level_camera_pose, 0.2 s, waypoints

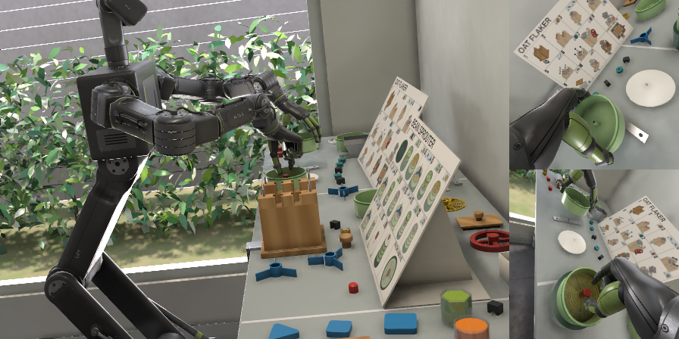R 25 480 1778, 0 100 1, 68 0 73, 17, tips 15 24 125, 15 69 126, 6 43 74, -10 40 66, -21 39 60. L 85 486 2125, -1 100 0, -92 -1 40, 96, tips 16 15 121, 21 -111 120, 4 -111 124, -13 -107 122, -28 -103 103. Base. Camera 583, -3 26 97, 99 13 0
R506620694500600501568500573017t500500500i500500500m500500500r500500500l500500500 L521622781499600500408499540096t500500500i500500500m500500500r500500500l500500500 B500500500

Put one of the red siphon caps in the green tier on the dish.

R506620694500600501568500573016 L518618769499600500408499540096t498494501i500505502m500509502r500503501
